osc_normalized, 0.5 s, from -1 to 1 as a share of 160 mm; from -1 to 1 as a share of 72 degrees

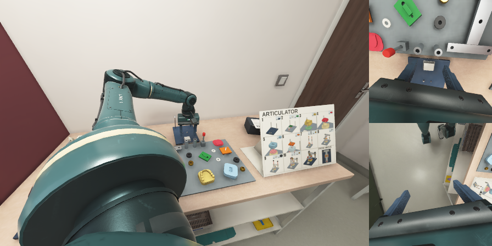R 389 -148 372, 0 0 -100, 0 100 0, 110. L 374 553 86, 0 0 -100, -89 46 0, 64. Base. Head 60 32. Camera 74 77 513, 42 73 -53, 86 -50 0

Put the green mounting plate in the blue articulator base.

[0.000, 0.000, 0.000, 0.000, 0.000, 0.000, -1.00, 0.044, -0.601, -0.059, 0.001, -0.001, -0.397, -0.23, 0.000, 0.000, 0.000, 0.000, 0.000]
